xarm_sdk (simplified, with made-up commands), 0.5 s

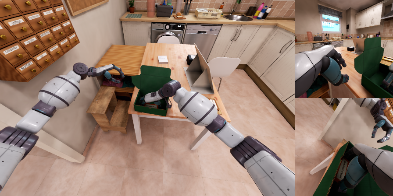R 707 12 780, 21 -2 -98, 13 99 0, 104, tips 22 -2 153, 30 122 155, 6 122 155. L 837 255 920, 4 -64 -76, -84 39 -37, 30, tips 22 -33 153, 30 -83 155, 6 -83 154. Base. Head 4 48. Camera 202 6 1424, 67 5 -74, 7 -100 0
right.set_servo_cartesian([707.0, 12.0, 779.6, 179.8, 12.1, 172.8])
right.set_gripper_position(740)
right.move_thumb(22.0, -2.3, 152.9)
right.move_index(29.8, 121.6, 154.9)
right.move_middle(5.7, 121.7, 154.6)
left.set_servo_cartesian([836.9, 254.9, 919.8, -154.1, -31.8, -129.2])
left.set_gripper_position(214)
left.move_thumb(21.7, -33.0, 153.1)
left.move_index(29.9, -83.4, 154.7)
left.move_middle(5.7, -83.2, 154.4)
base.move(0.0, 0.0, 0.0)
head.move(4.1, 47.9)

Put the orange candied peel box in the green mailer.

right.set_servo_cartesian([706.3, 11.5, 767.5, 179.8, 12.2, 172.7])
right.set_gripper_position(599)
right.move_thumb(22.7, 9.7, 154.0)
right.move_index(29.2, 113.5, 156.1)
right.move_middle(5.7, 117.4, 154.7)
left.set_servo_cartesian([836.7, 254.9, 919.8, -154.1, -31.8, -129.2])
left.set_gripper_position(217)
left.move_thumb(21.8, -32.9, 153.2)
left.move_index(29.9, -83.7, 154.8)
left.move_middle(5.8, -83.3, 154.4)
head.move(4.2, 47.9)
